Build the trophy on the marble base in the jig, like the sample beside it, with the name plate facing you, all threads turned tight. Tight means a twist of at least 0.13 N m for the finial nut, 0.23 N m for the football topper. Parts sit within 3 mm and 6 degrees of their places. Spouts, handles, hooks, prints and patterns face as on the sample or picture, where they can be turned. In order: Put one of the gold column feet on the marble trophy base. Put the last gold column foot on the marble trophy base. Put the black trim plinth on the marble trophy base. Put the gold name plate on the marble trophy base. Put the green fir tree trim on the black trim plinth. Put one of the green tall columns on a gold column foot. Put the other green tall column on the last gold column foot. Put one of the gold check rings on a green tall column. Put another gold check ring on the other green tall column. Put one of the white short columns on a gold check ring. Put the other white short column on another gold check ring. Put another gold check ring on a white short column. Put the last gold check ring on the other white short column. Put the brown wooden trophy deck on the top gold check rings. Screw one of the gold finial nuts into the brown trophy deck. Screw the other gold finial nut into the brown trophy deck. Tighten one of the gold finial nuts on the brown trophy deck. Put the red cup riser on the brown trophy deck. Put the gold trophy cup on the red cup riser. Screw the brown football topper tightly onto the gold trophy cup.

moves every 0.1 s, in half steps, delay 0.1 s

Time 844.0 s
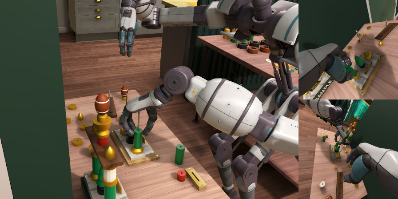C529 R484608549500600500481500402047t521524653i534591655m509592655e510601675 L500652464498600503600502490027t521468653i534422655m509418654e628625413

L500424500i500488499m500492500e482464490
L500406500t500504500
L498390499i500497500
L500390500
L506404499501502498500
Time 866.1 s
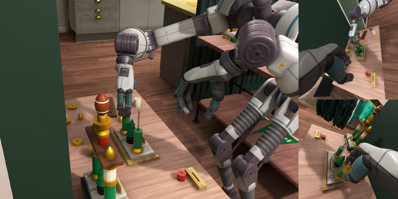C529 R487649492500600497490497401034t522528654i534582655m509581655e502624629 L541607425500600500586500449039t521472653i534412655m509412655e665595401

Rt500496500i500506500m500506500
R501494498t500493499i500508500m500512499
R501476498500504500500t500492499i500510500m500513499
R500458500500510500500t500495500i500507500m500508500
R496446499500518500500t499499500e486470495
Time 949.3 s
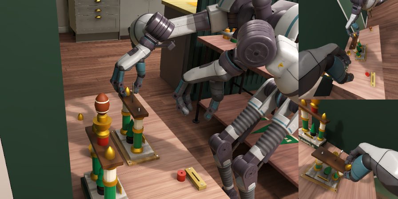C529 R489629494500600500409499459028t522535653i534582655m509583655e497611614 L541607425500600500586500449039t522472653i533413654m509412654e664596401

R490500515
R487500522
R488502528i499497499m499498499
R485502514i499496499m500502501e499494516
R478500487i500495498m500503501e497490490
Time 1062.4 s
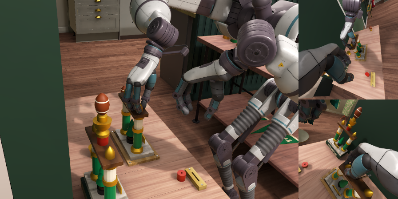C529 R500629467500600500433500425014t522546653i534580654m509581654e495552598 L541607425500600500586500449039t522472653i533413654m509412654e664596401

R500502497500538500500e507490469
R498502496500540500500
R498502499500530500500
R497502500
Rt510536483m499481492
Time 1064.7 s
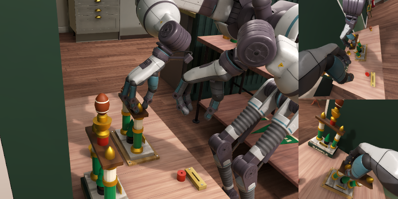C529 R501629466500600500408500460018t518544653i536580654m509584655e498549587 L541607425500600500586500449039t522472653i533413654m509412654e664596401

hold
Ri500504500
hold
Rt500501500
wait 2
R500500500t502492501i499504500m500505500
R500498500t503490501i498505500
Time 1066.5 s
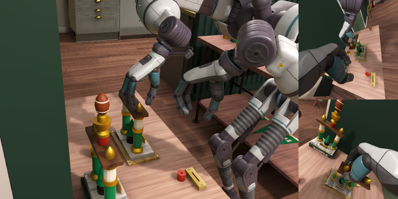C529 R501624466500600501410500457033t521532653i534584654m509586654e498547588 L541607425500600500586500449039t522472653i533413654m509412654e664596401

R490416525500470500500
R481434545500468500500
R465462571500468500500e489498607
R455484588498466499500e489512624
R457506592500468497500e490528622
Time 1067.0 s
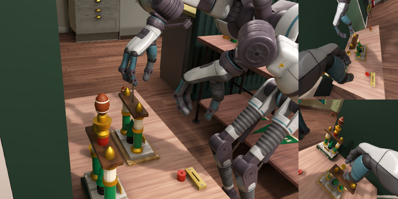C529 R497606474499600500423499436032t521532653i534584654m509584654e497541606 L541607424500600500586500449039t522472653i533413654m509412654e665596401

R461522583500468497500e493538607
R472540561501470498500e494542581
R480554539500472500500e495542555
R489556519500478500500e495538528
R494546508500484500500e496530517
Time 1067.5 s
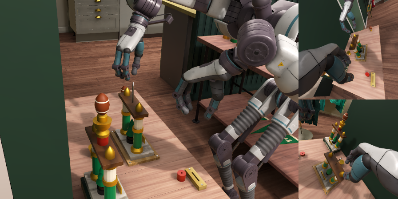C529 R488612493500600500444500417032t521532653i534584654m509584654e496549630 L541607425500600500586500449039t522472653i533413654m509412654e665596401

R500526503
hold
hold
hold
hold
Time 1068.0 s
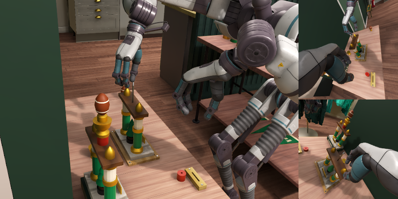C529 R488619494499600500450499413032t521532653i534584654m509584654e495553632 L541607425500600500586500449039t522472653i533413654m509412654e664596401

hold
R499516502t500502500i500498500m500498500
R499532502t500503499i499500500
R500542503t501514497i499495499m500494498
R499540502t500501500i500499500m500499500
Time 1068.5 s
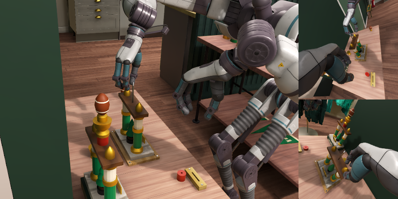C529 R488623494500600500450500413029t522534653i533583654m509582654e495555632 L541607425500600500586500449039t522472653i533413654m509412654e664596401

R500534500t500504499i500498500m500497499e497514500
R500524500t501511497i500494499m500493498e498508499
R500510500500498500500t500496501i500502501m500501501
Ri501502501m500503501
R502504501t499491502
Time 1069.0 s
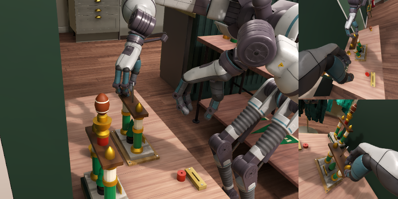C529 R488629494500600500451500413020t522540652i533581654m509580654e494558632 L541607425500600500586500449039t522472653i533413654m509412654e664596401

Rt500496501m500502501
Rt500501500i500499500m500499500
Rt500505500i500495500m500495500
hold
Rt500504500i500495500m501500500
Rt500504500i499500500m500501500
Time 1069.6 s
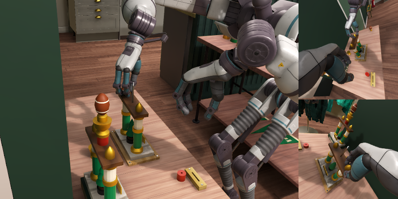C529 R488629494500600500451500413022t521537653i534579655m509580655e494559632 L541607425500600500586500449039t522472653i533413654m509412654e665596401

Rt500505500
Rt500505500
Rt500506500
Rt500506499m500499499
Rt500507499
Rt500502499i500498499m500498499
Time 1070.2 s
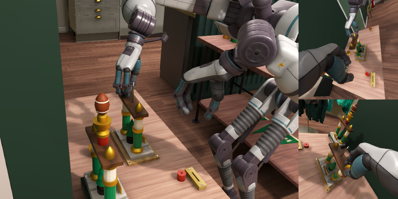C529 R488629494500600500451500413017t521543653i534579655m509581655e494559632 L541607425500600500586500449039t522472653i533413654m509412654e665596401

Rt501515495i499491497m500492497
Rt503528489i498485495m499485494
Rt505538483i497480493m499481492
R498502499500504500500
R498500499500516500500
R498500499500530500500
R500500497499540502500t505536484e499490477
R498500499499540502500
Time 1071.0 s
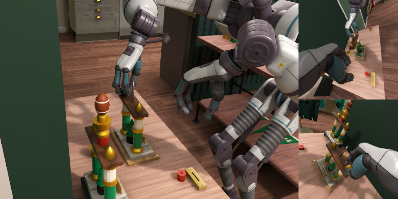C529 R488629494501600500439500421013t519545653i534577654m508580654e494558630 L541607425500600500586500449039t522472653i533413654m509412654e665596401

R497500500499526502500
hold
Rt511536483i497484494
hold
R497500500500504500500
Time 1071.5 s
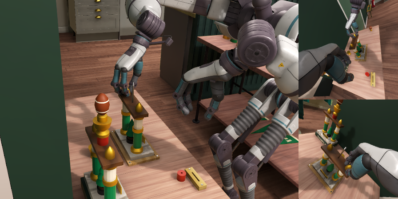C529 R488629494500600499428500430013t517545652i534576654m509580654e494557627 L541607425500600500586500449039t522472653i533413654m509412654e664596401

R498500499500514500500
R498500499502526501500t512536484
R498500499502532501500e499490470
R498500499500532500500
R500500500500520500500
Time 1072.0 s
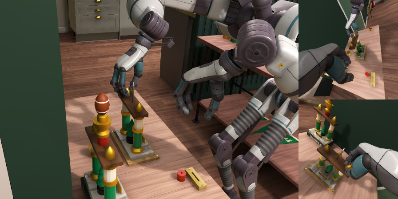C529 R488629494500600500417500444013t518545652i534576654m509580654e494557624 L541607425500600500586500449039t522472653i533413654m509412654e664596401

hold
Rt513536484m499481492
hold
R497500500500504500500
R498500499500512500500
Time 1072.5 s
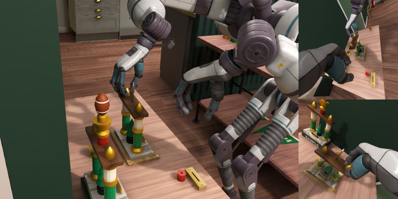C529 R489629494500600500414500448013t518545652i534576654m508581654e493556621 L541607425500600500586500449039t522472653i533413654m509412654e664596401

R500500500500522500500
R501500498500526500500e502488470
R501500498500526500500t513536483i496483493
R500500500500518500500
hold
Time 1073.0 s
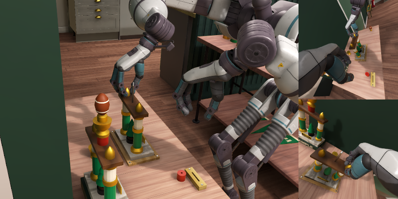C529 R489629493500600499406500465012t520546653i534576654m508581654e494555617 L541607425500600500586500449039t522472653i533413654m509412654e664596401

hold
R498500499502510501500
R498500499502520501500
R500500497500526500500
R498500499500526500500
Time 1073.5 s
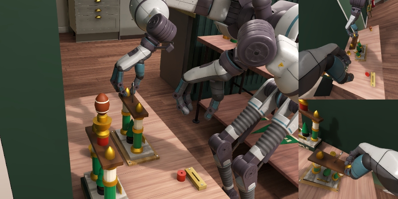C529 R489629493500600500404500474012t521546653i534576654m508581654e494555614 L541607425500600500586500449039t522472653i533413654m509412654e664596401

R500500500500518500500
hold
hold
R500500500500512500500
R498500499500522500500e503492475
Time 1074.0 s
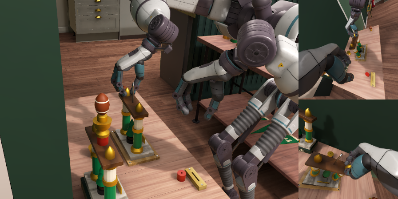C529 R489629493500600500401500484012t522546653i534576654m508580654e494555610 L541607425500600500586500449039t522472653i533413654m509412654e664596401

R498500499500528500500
R498500499500526500500
R499500502502518501500t506534484i497483494
Rt495523489m500480491
Rt492520490m500489495
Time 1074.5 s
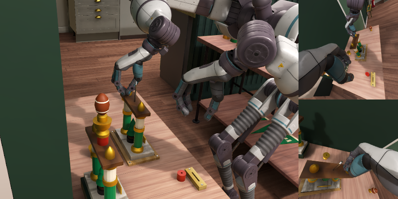C529 R488629492499600500400499502000t534560648i533573653m508571651e494554604 L541607424500600500586500449039t522472653i533413654m509412654e664596401

R506506502501500498500
R504504501t494521490i498484495m500495499
hold
Rt495520489i498482494
Rt496520490m500495498
R500504497t494511495i498486496m500499500
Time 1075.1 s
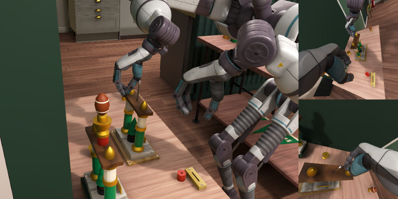C529 R488629493500600500400500503000t531562648i533575654m508566649e494554604 L541607425500600500586500449039t522472653i533413654m509412654e664596401

R496502495t491493502i499494499m501505503
R493502493t490480504i501500500m501510505
R493502493t491480504i501501500m501510504
R493502495t492481504
R494504498t492483504m500506503
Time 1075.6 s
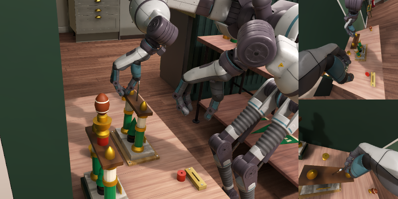C529 R486628491500600500400500503000t527553650i534574654m509571652e494554603 L541607424500600500586500449039t522472653i533413654m509412654e665596401

R491502499t492484503
R494500498t492485503m500501501
R496490499t492486502m500499499
R500480500t492489501e503482502
R502468501
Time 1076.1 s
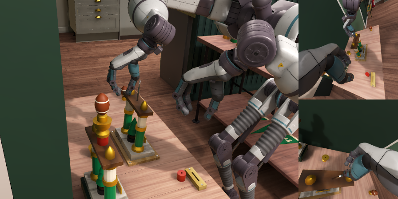C529 R484627491500600500400500503018t523538654i534575655m509577655e494554603 L541607425500600500586500449039t522472653i533413654m509412654e664596401

R503464502t493496500
R502464504t494499500
R502468501t502506500
R500482500t505508499
Rt505507499
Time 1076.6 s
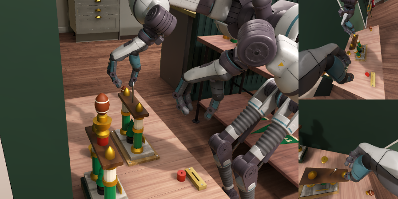C529 R484619491500600500400500503023t516533654i534575655m509576654e495550604 L541607425500600500586500449039t522472653i533413654m509412654e664596401

hold
hold
R500498500
hold
hold
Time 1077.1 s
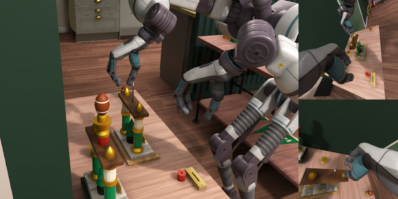C529 R484618491500600500400500503016t521539653i534575655m509576654e495550604 L541607425500600500586500449039t522472653i533413654m509412654e664596401

hold
hold
hold
hold
R500498510500492500500 L499518504500504500500t500501500i500498500m500499500
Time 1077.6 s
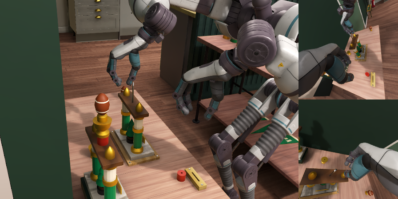C529 R484618491500600500400500503016t521539653i534575655m509576654e495549604 L541607425500600500586500449039t522472653i533413654m509412654e664596401

R501498520500484500500 L500540507500508500500t500502500i500497500m500497500
R499494536500476500500e498496559 L500564514500512500500
R498492545500470500500e499496575 L499578516500514500500
R500490552498466499500e501498589 L499592519500516500500t500501500
R502492553498464499500 L498598520500516500500
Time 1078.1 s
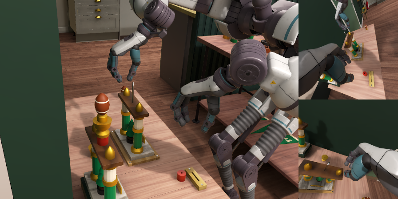C529 R484617498499600501401499484016t521539653i534575655m509576654e495549615 L540621427500600500581500442044t522474653i533410655m509409654e666599402

R499490553498464499500 L498600520500516500500
R498492555500464500500 L496600519500518500500
R498492555500462500500 L496600519500518500500
R501492554501462498500e517508587 L496598519500518500500
R501490554500464497500e520510590 L496590519500516500500
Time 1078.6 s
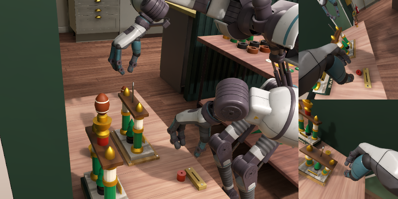C529 R484614512499600500412499453016t521539653i534575655m509576654e497551638 L540646432500600500571500430044t522474653i533410655m509409654e666608404

R499490553500464497500e523510589 L499580516500514500500
R498490555498462499500e526512584 L499564512500510500500
R499490553500462500500 L499544509500508500500
R501490554500464500500 L498522506
R501492554500464497500 L499508502
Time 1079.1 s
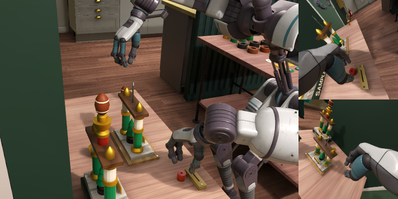C529 R484612526499600500432499426016t521539653i534575655m509576654e503554660 L539663436500600500564500423045t522474653i533410655m509409654e664615406

R499492553500464497500
R498490555500462497500
R499490553501462498500
R499492553501464498500e527514548
R500492549501466498500e526510543 Le501494498
